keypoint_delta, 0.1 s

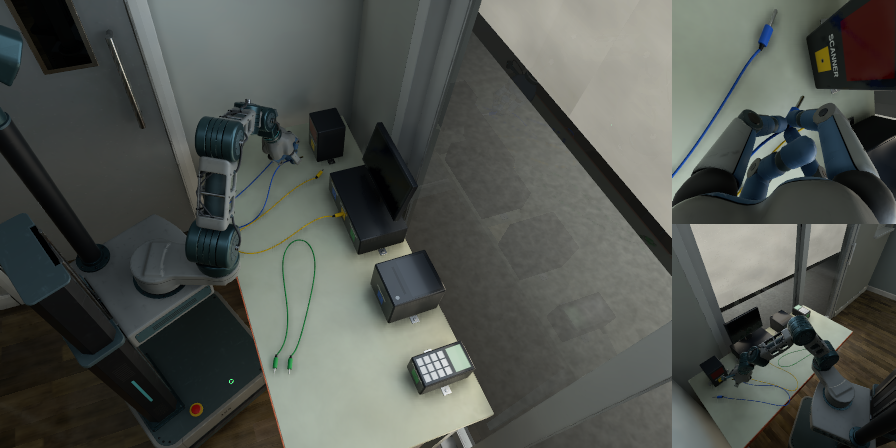R -88 1244 1095, 29 93 25, 76 -6 -65, 1, tips 0 -7 156, 18 0 156, 0 13 154, 24 0 98. Base. Camera 2124, 4 83 56, 100 -5 0

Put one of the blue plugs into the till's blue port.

R496509447538487503527487505t500505497i497500499m500493496r500500500 B500500500
